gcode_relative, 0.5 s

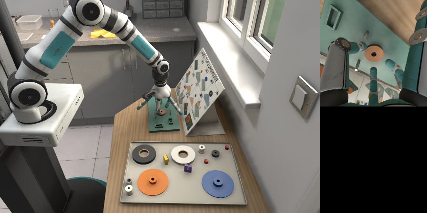R 516 304 49, 0 -1 -100, 17 99 0, 59, tips 0 -37 147, 111 -36 131, 22 30 146, -22 30 146, -111 -36 131. Base. Camera 590 -693 820, -6 79 -60, 100 6 -2

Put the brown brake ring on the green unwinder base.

G91 G1 X-0.2 Y0.3 Z-8.4 A0.3 B0.4 C0.0 S58.4
